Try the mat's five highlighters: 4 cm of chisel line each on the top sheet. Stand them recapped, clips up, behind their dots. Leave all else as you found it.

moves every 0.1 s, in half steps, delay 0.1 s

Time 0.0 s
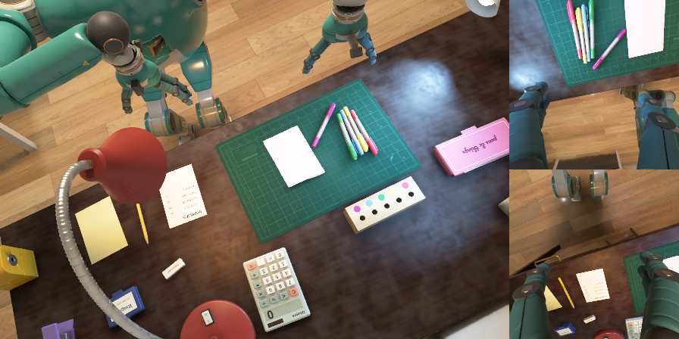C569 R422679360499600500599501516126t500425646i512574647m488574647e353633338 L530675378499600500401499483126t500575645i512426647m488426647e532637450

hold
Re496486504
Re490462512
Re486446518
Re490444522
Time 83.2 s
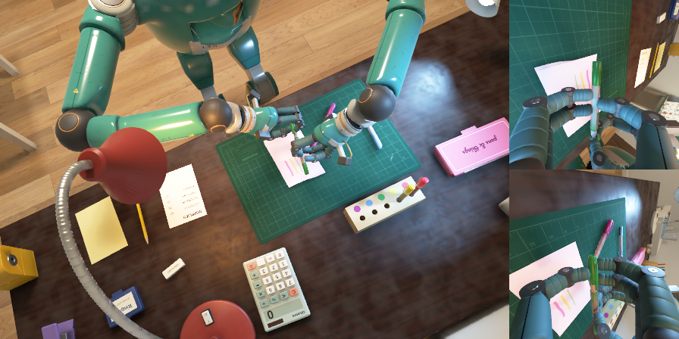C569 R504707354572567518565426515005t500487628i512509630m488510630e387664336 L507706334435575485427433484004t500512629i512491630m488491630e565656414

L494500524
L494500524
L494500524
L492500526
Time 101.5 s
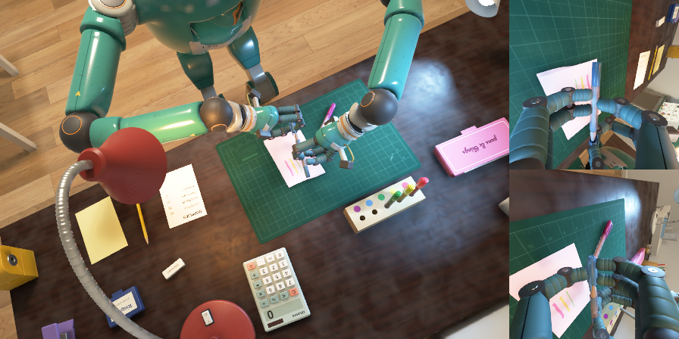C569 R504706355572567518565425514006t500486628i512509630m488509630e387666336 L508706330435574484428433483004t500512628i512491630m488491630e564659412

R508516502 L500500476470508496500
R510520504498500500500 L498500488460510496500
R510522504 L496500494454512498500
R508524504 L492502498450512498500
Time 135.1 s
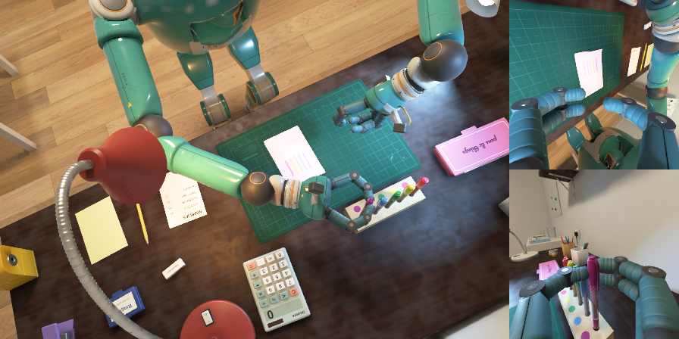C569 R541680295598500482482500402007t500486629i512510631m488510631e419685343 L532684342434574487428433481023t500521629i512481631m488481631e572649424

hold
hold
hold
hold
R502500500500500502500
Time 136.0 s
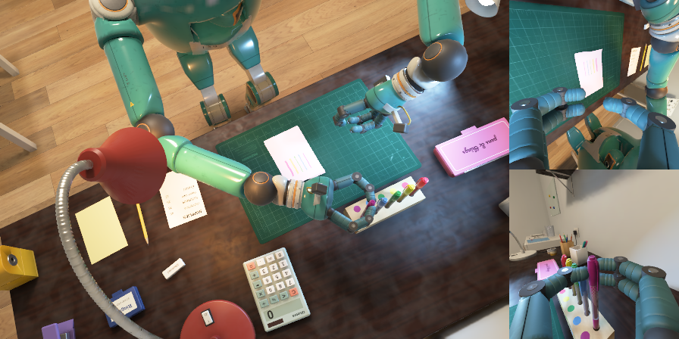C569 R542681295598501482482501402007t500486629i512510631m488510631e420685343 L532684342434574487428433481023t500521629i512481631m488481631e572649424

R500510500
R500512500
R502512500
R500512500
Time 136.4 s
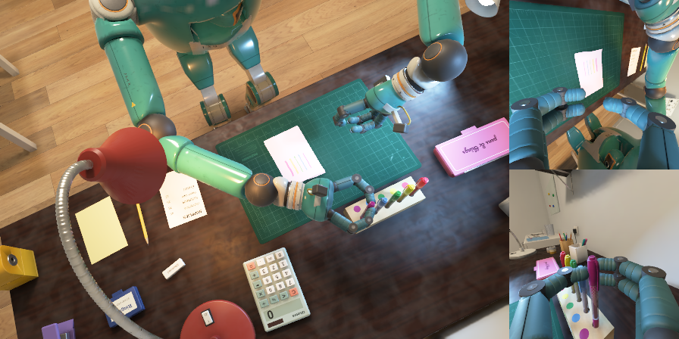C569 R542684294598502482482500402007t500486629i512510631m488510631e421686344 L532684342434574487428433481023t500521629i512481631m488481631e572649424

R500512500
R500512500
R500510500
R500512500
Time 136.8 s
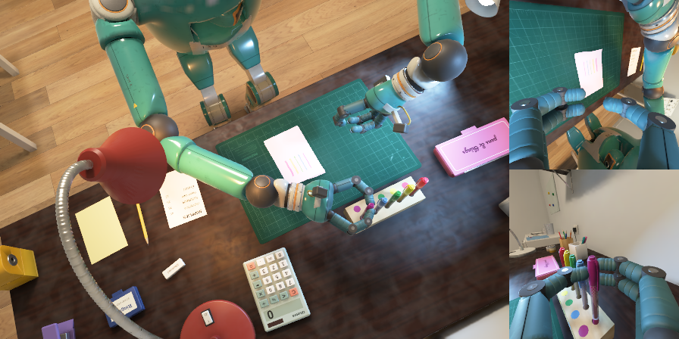C569 R542686294598502482482500402007t500486629i512510631m488510631e422688345 L532684342434574487428433481023t500521629i512481631m488481631e572649424

R500512500
R500512500
R500510500
R500510500
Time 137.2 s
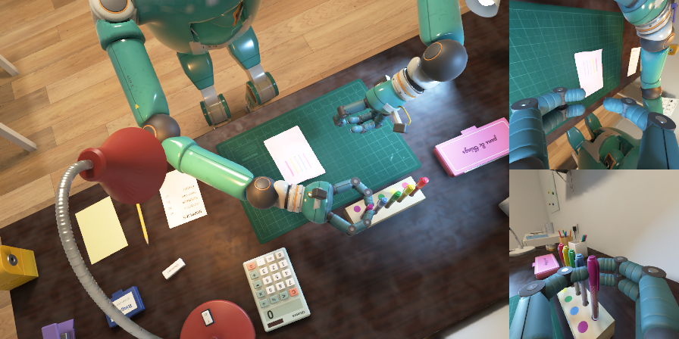C569 R542689294598502482482500402007t500486629i512510631m488510631e422690346 L532684342434574487428433481023t500521629i512481631m488481631e572649424

R500512500
R500510500
hold
hold
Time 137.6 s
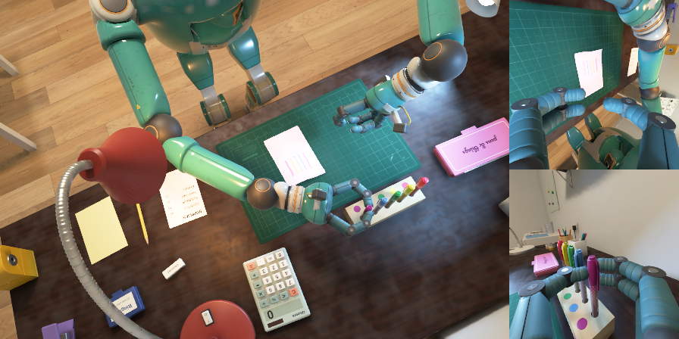C569 R542691295598502482482500402007t500486629i512510631m488510631e423691347 L532684342434574487428433481023t500521629i512481631m488481631e572649424

hold
R500502500t500506497i500495498m500495498
Rt500502499i500498499m500498499
Rt500499500i500501500m500501500
Rt500498500i500502500m500502500
Rt500497500i500503500m500503500
Rt500496500i500504500m500504500
Rt500488501i500513499m500513499
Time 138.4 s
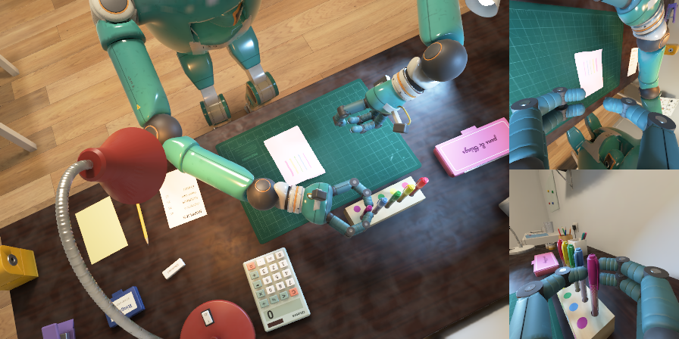C569 R542691294598502482482500402012t500483629i512512631m488513631e423691347 L532684342434574487428433481023t500521629i512481631m488481631e572649424

Rt500488500i500515499m500514499
hold
Ri500506500m500506500
Rt500499500
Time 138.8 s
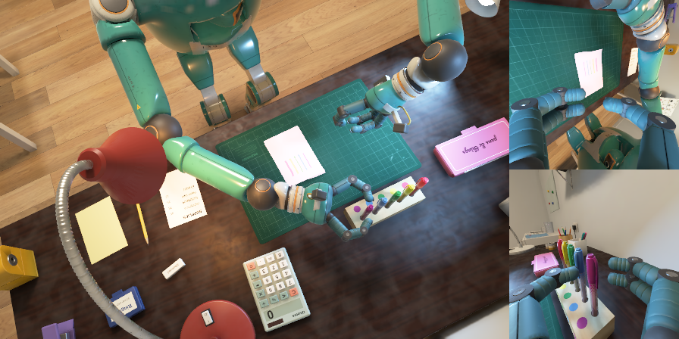C569 R542691294598502482482500402039t500471629i512527630m488526630e423691347 L532684342434574487428433481023t500521629i512481631m488481631e572649424

hold
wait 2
R498500500
R488500502
R476500504
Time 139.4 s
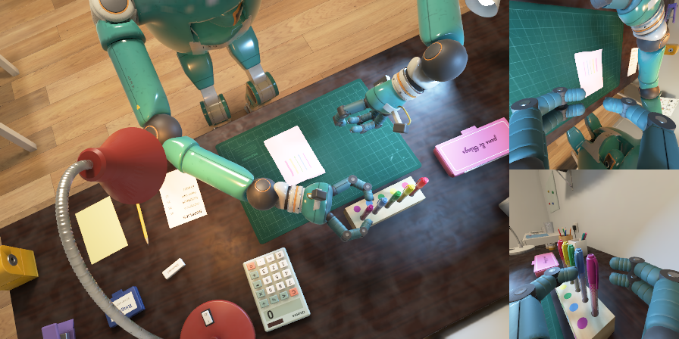C569 R542691295598502482482500402040t500471630i512528630m488528630e423691347 L532684342434574487428433481023t500521629i512481631m488481631e572649424

R458496506
R444492510
R428484512
R422476514
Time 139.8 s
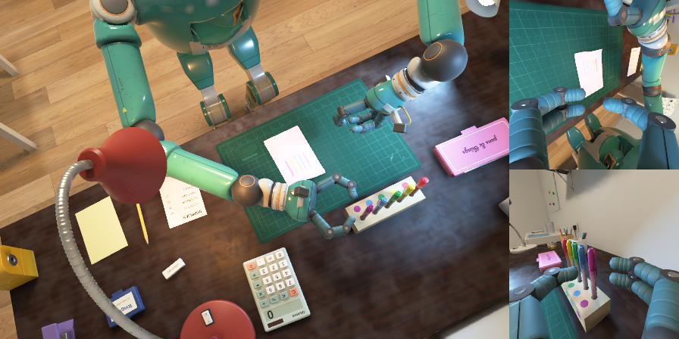C569 R532690296598502481481500402040t500471630i512528630m488528630e411692344 L532684342434574487428433481023t500521629i512481631m488481631e572649424

R434478514
R456484510
R478492506
R494498502
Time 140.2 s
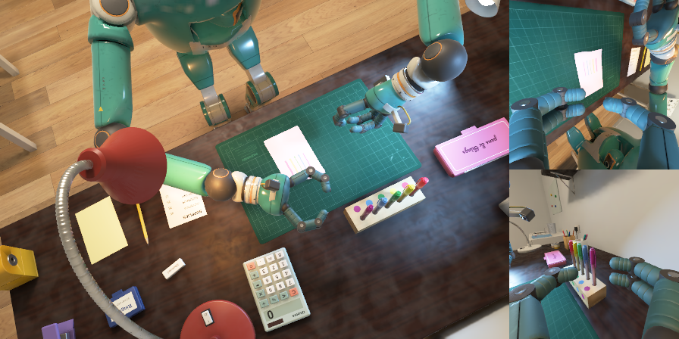C569 R519686299598502481481500402040t500471630i512528630m488528630e394688340 L532684342434574487428433481023t500521629i512481631m488481631e572649424

hold
hold
hold
hold
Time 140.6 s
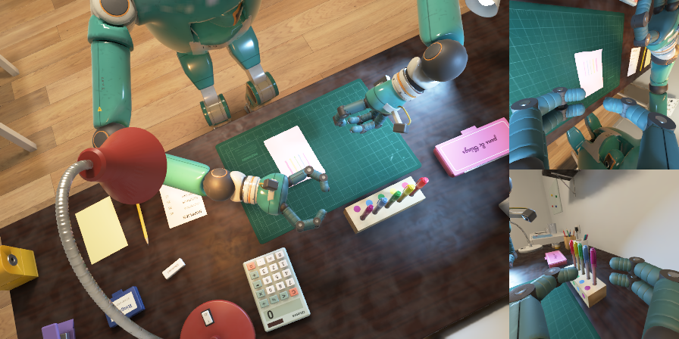C569 R519685299598502482482500402040t500471630i512528630m488528630e394688340 L532684342434574487428433481023t500521629i512481631m488481631e572649424

hold
hold
hold
hold
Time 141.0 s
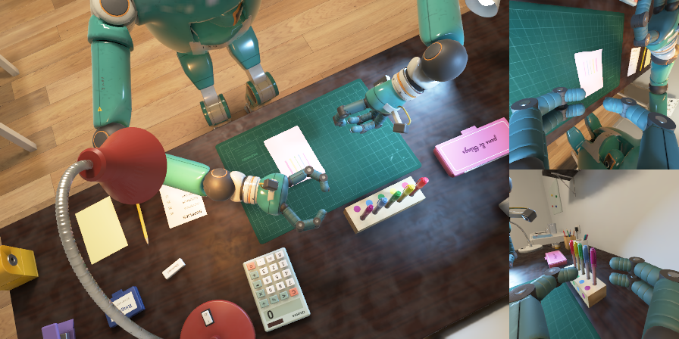C569 R519685299598502482482500402040t500471630i512528630m488528630e394688340 L532684342434574487428433481023t500521629i512481631m488481631e572649424

hold
hold
hold
hold
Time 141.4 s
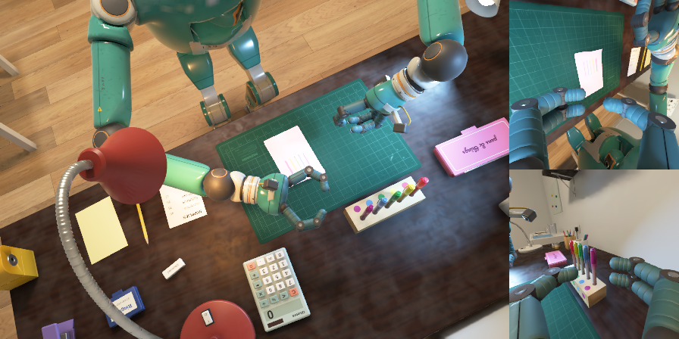C569 R519685299598502482482500402040t500471630i512528630m488528630e394688340 L532684342434574487428433481023t500521629i512481631m488481631e572649424

done
